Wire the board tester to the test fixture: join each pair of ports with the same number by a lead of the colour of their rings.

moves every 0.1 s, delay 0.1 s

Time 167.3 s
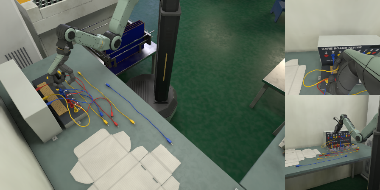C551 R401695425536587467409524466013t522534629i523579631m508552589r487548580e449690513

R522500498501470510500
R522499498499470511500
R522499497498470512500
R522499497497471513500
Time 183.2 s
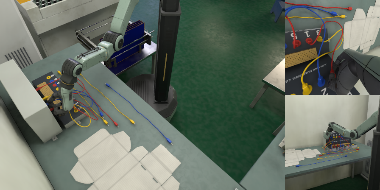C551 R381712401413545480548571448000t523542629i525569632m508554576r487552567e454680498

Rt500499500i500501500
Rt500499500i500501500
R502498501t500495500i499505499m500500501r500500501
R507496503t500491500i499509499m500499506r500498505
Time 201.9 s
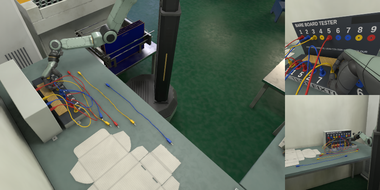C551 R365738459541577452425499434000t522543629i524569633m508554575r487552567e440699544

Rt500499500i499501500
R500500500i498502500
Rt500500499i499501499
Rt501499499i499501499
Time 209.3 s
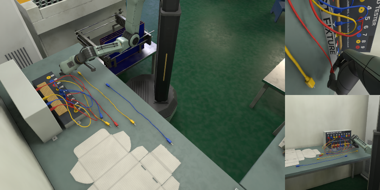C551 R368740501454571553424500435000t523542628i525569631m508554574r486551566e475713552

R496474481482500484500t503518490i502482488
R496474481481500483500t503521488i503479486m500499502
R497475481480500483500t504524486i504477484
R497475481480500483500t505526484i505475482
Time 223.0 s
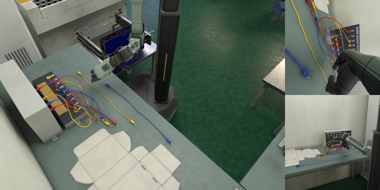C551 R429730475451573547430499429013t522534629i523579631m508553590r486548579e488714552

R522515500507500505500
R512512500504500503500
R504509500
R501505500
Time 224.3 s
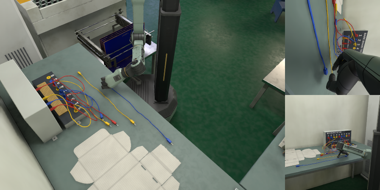C551 R438744476444561556430500429004t523540627i524573629m508553588r487548578e490714553

R500511501r500500501
R500507500
hold
hold
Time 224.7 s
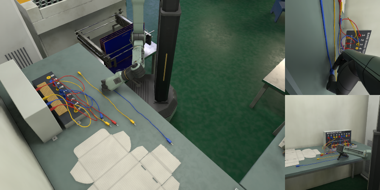C551 R438749476444561555430500429009t522537629i523576630m508553590r487548580e490714553

hold
Rt500504500i500497500
Rt500506500i500495500
Rt500505500
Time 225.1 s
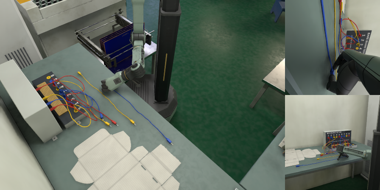C551 R438749476444562555430500429006t522539629i524575631m508553590r487548580e490714554

Ri501495500
Ri501495500
Rt501501498i501496498m500500499r500500499
Rt502512492i502488492m500500496r500500497
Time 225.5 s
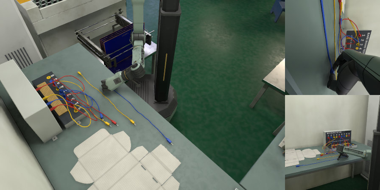C551 R438749476444562555430500429001t522542629i524571631m508553590r487548580e490714553

Rt503522486i504480486r500500496
Rt503519489i504482489m500500496r500500496
Rt502517492i503483491m500500496r500500497
Rt501513494i502487493m500500496r500500497
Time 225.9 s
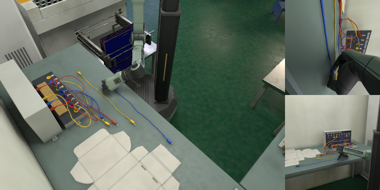C551 R438749476444562555430500429000t523543628i525570630m508553585r487548575e490714554

Rt502514493i502486492m500500496r500500497
Rt503516491i502483490m500500496r500501497
Rt503513494i502486493m500500496r500501497
Rt503515492i502484491m500500497r500501497
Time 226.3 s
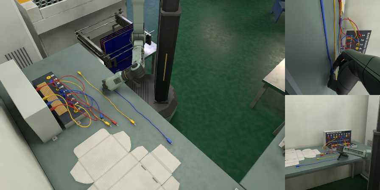C551 R438749476444562555430500429000t522543628i524570631m508553579r487549571e490714554

Rt503512494i503487493m500501497r500501497
R500500501t503515492i501485490
R499501501501500499500t502518490i498483489r500502498
R496492500500500499500
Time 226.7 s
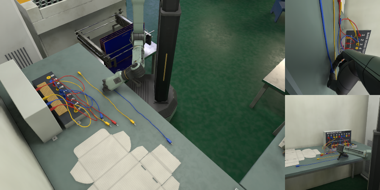C551 R438748476444562555430500429000t522542628i525569630m508554576r486550568e490714554

R492485501498500498500t502514492i503486491m500501499
R485477503496501496500t502512493i502487492
R478470505493501493500t502514493i502486491
R471464506490500491500
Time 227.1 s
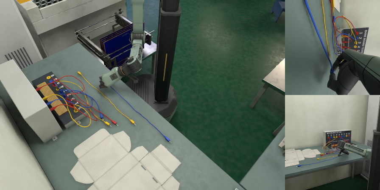C551 R433741477448567553429500429001t522542628i525569631m508555575r486552567e489714554

R465461507487500489500t502517491i503483489
R462462507486501487500t503521488i504479486m500499501
R462465506486501487500t503524486i504477484
R463467506487501488500t504526484i505475481
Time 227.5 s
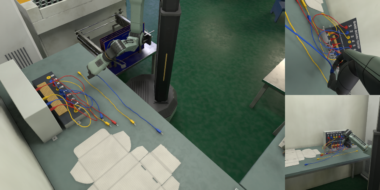C551 R419725479462584538429500430000t521543628i525569631m508554576r486552567e486714554

R463468507487501489500t505527483i506473480
R463470507487501489500
R462472507487501489500
R460475507486501488500
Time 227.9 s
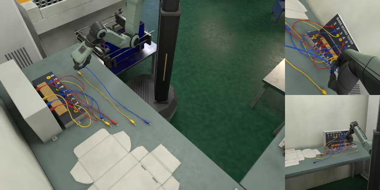C551 R403712481479596520428498431000t521543628i525569631m508554576r486552567e476712547

R459479507486500487500
R457487508486500487500
R455496508485501487500
R454508509484501486500
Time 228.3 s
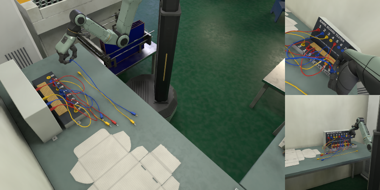C551 R385705484499600499427498432000t521543628i525569631m508554576r486552567e459707543

R452519508484501485500
R455525504484501486500
R460527500485501487500
R466526496486501488500
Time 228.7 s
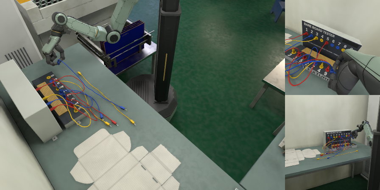C551 R366713485521595476426499433000t521543628i525569631m508554576r486552567e445703549

R472524491487501489500
R475524487488501490500
R479524486490502491500
R483525485491502493500t504527482i506473478
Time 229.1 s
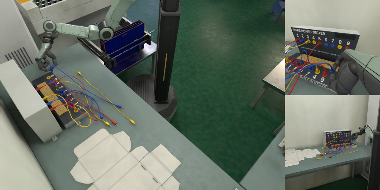C551 R354722481536583459426499433000t521543628i525569631m508554576r486552567e435697551

R489523488494501496500
R495519492497500498500
R499513495
R500509497
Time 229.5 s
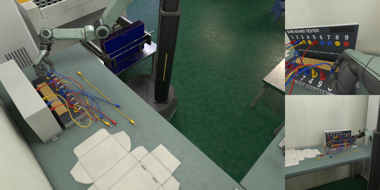C551 R349731477542577452425499434000t521543628i525569631m508554576r486552567e429693550

Rt503525484i505474479
Rt502522487i505477482m500501498r500501499
Rt501518490i504480486m500501497r500501498
Rt502514493i503484489
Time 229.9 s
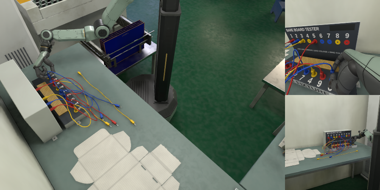C551 R349732476541577452425499434000t519543628i525569631m508554575r486552566e429693550

R500501500t502511494i503486490
R501502500m500500501r500500501
R501503500
R501503500i501487492m500499502
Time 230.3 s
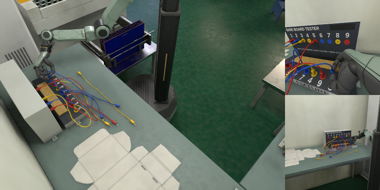C551 R350733476541578452425499434000t519542628i526569630m508555574r486553566e429693550

R500504500
R500505500
R500505500
R501506500
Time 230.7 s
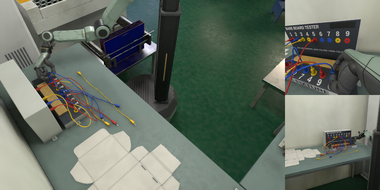C551 R350734476541578452425499434000t518542628i524569630m508554575r486553566e429693550

R501509500t503515493i503484490r500499501
Rt503518491i504482488
R500505500t504521489i504480486
Rt505524487i503478485
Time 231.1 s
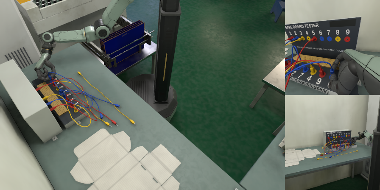C551 R350736476541578452425499434000t518542628i526568630m508554575r486552567e429693550

Rt505526485i505475482
Rt506528483i506474480
R501498500
R500491500
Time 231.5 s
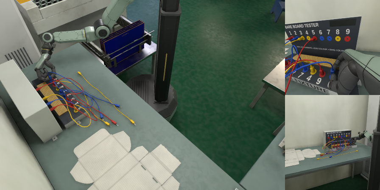C551 R350736476541578452425499434000t518542628i525569630m508554575r486552567e429693549

R500488500t505526484i505475481
R500489500t504523487i504478484m500501499r500501499
Rt504519490i504481487m500501498r500501498
R500498500t503515493i503485490m500501498
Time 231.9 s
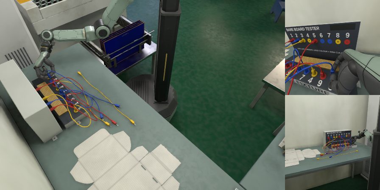C551 R350732476541578452425499434000t518542628i525569630m508554575r486552567e429693550

Rt502512494i502487492
Ri503487491m500500501
R500500500501500500500r500500501
R500503499503500502500
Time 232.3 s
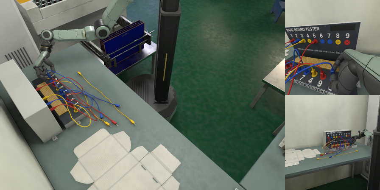C551 R350732476541578452425499434001t518542628i524569630m508555574r486552566e429693550

R500505498504500503500
R501505498503500502500
R500503499m500499501
R500503500
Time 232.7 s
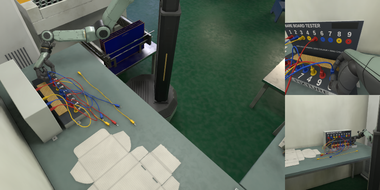C551 R350734476539581456425500434000t518542628i525569630m508555574r486552567e430694549

R500503500
R500504500
R500505500
R500506500
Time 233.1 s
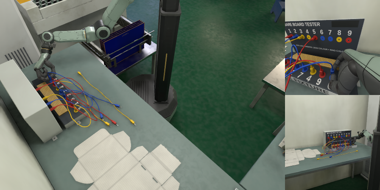C551 R350736476539581456425500434000t518542628i525569630m508554575r486552567e430694549

R500506500
R500505501t502514493i502486491r500499501
R500503500
hold
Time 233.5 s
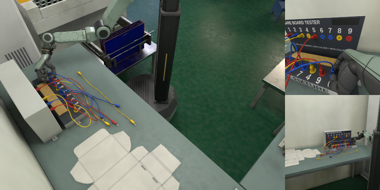C551 R350737476539581456425500434000t518542628i524568630m508554575r486552567e430694549

Rt503517491i503483489
Rt504521489i504479486
R500505500t505524486i504478484
R500508500t505527484i503476482
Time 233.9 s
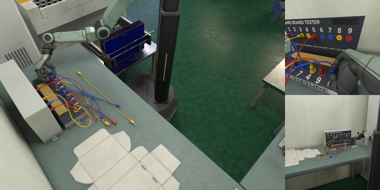C551 R350738476539581456425500434000t519542628i526568630m508554575r486552567e430694549

R500507500t505528483i504475481
hold
hold
R500503500t503516491i502484490
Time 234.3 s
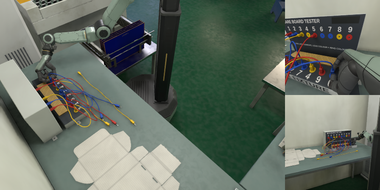C551 R350739476539581456425499434000t518542628i525568630m508554575r486552567e430693549

R500502500t500502499i500498499
R500501500t499499500i499500500
Rt499499500i499501500
Rt500499500i500501500
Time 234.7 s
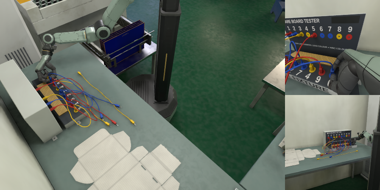C551 R350739476539581456425500434002t518541628i525569630m508554575r486552567e430694549

R500499500t500499500i500501500
R500494500t500495500i499505500
R501489500t500495500
R501486500t501497500i499504500m500499503r500499502
R501487500t502501501m500498508r500499506
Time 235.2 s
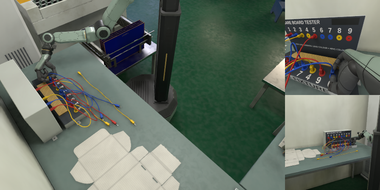C551 R350737476539581456425500434008t518537628i525573630m508554575r486552567e430694549

R500492500t503502501m500498509r500499506
Rt503501500m500499508r500499507
Ri499500500m500501506r500499506
Rm500501504r500499505
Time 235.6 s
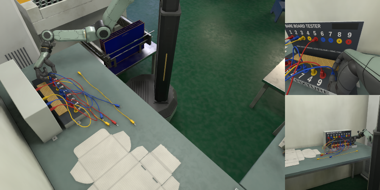C551 R350733476539581456425500434007t521537629i524575630m508551585r487550574e430694549

Rt501501500i500498500m500501503r500499503
Rt501504500i501495500
hold
Rt500503500i500495500
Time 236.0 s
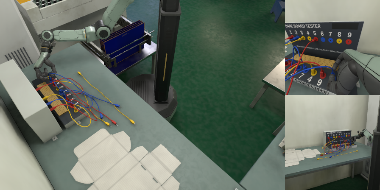C551 R350733476539581456425500434005t522539628i524573631m508553589r487548580e430694549

Rt500502500i500495500
Rt500502500i501495500
Rt500499500i500499500
Rt501510494i502490493m500500498r500500498
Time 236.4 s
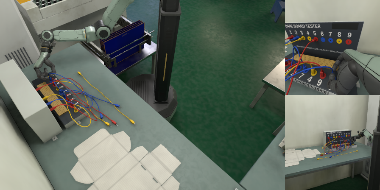C551 R350733476539581456425500434000t522541629i524568631m508553590r487548580e430694549

Rt503521487i504480486m500499496r500500496
Rt504529481i506474480
Rm500500496r500500496
R500503500t504530480i506472479m500500496r500500497
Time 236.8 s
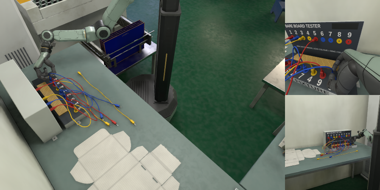C551 R350733476539581456425500434000t523541629i525568631m508552586r487548576e430694549

R500507500m500500496r500500497
R500512500m500500496r500501497
R501516500
R501518500m500500496r500501497
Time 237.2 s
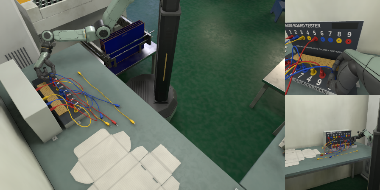C551 R350735476538581456425499434000t524541629i525568631m508552581r487549572e430693549

R502522500
R502522500t502530480m500501497r500501497
hold
hold
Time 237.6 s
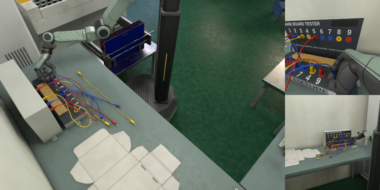C551 R349736476538581455425498434000t527541629i525568630m508553577r487550569e430693549

R502514500m500501499r500501499
R502511499
R502509499
R502507500
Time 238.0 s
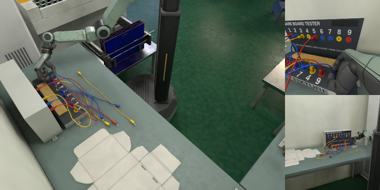C551 R349736476538581455425499434000t526541629i525568631m508554576r487551567e430693549

R502506500
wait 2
Rt500516491i503484491
R502507500t500499500i500499500
R502508500i501500500
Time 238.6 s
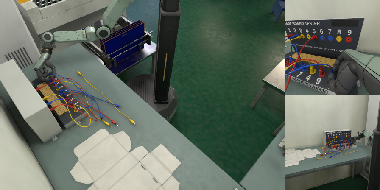C551 R349736476538581456425499434001t526541629i524568631m508554576r487551567e430694549

Rt500499500i500501500
R500502501t500499500i500501500
R499493502t500499500i500501500
R498485504t500495500i500505499m500500501r500500501
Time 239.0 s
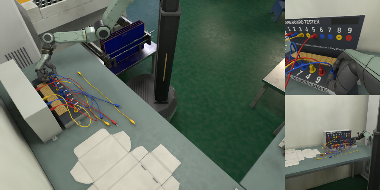C551 R350738476539581456425500434004t527539629i525570631m508554576r487551567e430694549

R498479505t498493500i499510499m500499506r500498506
R502472504500499501500t497495500m500499507r500497508
R508465500500498501500t497499500i499504500m500500507r500497508
R517458495501497500500m500500507r500499506
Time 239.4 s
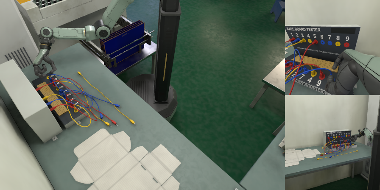C551 R350727478538581456425499433014t524533629i524579630m508553582r487549574e430694549

R524454491501495500500t499500500m500499506r500500504
R530453487500495500500t499500500m500499504
R534454485500495500500
R539461482501494500500m500500501r500500501
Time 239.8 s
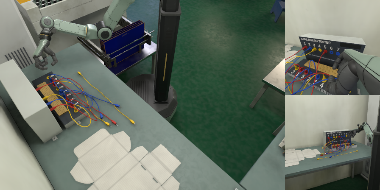C551 R361707474539582459429499429013t523534629i524579630m508552589r487548579e432695547

R543470481501494500500
R548480479501494500500
R552488477501494500500
R555495475500494500500
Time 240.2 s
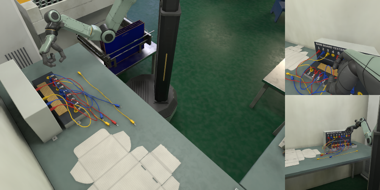C551 R381695465541584464435499424013t523534629i524579630m508552589r487548580e437697543

R557499475500494500500
R558500475501495500500
R557501476501495500500
R554504477500494500500
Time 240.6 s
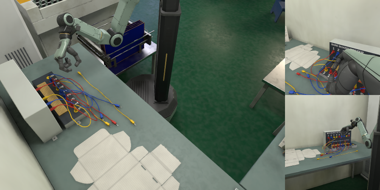C551 R406695454543585468441499419013t523534629i524579630m508552589r487548580e449702539

R551508478500494500500
R546517480501495500500
R540525483501495500500
R534534486500495500500
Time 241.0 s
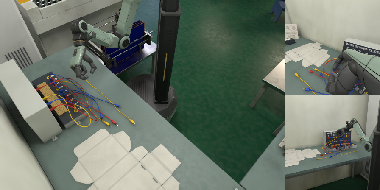C551 R427700445544585473448500415013t523534629i524579630m508552589r487548580e460706537

R529542488500495501500
R527546489500495501500
R526546489500495501500
R523545490500496500500
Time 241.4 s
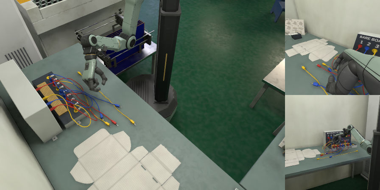C551 R440718440545586477455500411013t523534629i524579630m508552589r487548580e470710542

R520543491500497500500
R515537494500497501500
R510529496500498501500
R506520498
